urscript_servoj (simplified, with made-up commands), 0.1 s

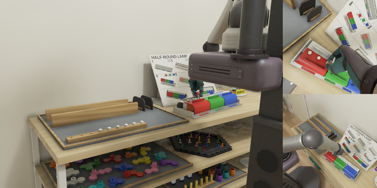R joints 55 57 27 102 -31 15 -18, 450 -209 85, -34 0 -94, 94 12 -33, 2, tips 15 34 125, 16 57 126, 7 44 65, -10 42 57, -22 41 52. Torso joints 771. Base. Camera -451 721 369, 82 -53 -22, -55 -84 1
servoj([0.9645, 1.0033, 0.4720, 1.7821, -0.5481, 0.2662, -0.3179])
rq_move(250)
set_thumb([0.015, 0.034, 0.125])
set_index([0.016, 0.057, 0.126])
set_middle([0.007, 0.044, 0.065])
set_ring([-0.010, 0.042, 0.057])
set_little([-0.022, 0.041, 0.052])
set_torso([0.771])
set_base([0.000, 0.000, 0.0000])

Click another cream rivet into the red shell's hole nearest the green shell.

servoj([0.9500, 1.0184, 0.4542, 1.7748, -0.5526, 0.2538, -0.3123])
rq_move(254)
set_thumb([0.015, 0.042, 0.122])
set_index([0.018, 0.048, 0.123])
set_middle([0.007, 0.045, 0.065])
set_little([-0.021, 0.040, 0.053])
set_base([0.000, 0.000, 0.0001])
